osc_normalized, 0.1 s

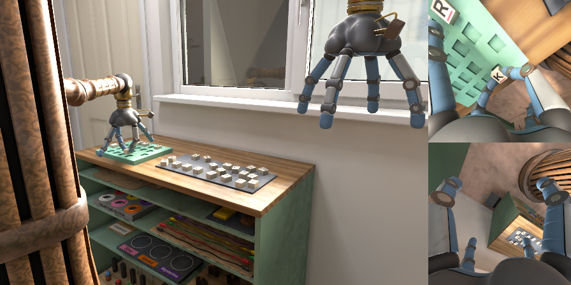R 416 -417 320, 0 0 -100, 0 100 0, 195, tips 0 -110 179, 109 0 179, 0 109 179, -109 0 179. L 392 514 59, 0 0 -100, 18 -98 0, 22, tips 0 20 179, 136 0 165, 0 -22 179, -135 0 167. Base. Camera -180 -648 419, 66 70 -26, 73 -69 -1

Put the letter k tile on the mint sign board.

[0.000, 0.000, 0.000, 0.000, 0.000, 0.000, -1.00, 0.000, 0.000, 0.000, 0.000, 0.000, 0.000, 0.000, 0.000, 0.000, 0.000, 0.000, 0.000, -0.001, 0.000, -0.020, 0.000, 0.000, 0.000, 0.92, 0.000, 0.000, 0.000, 0.000, 0.000, 0.000, 0.000, 0.000, 0.000, 0.000, 0.000, 0.000, 0.000, 0.000, 0.000]
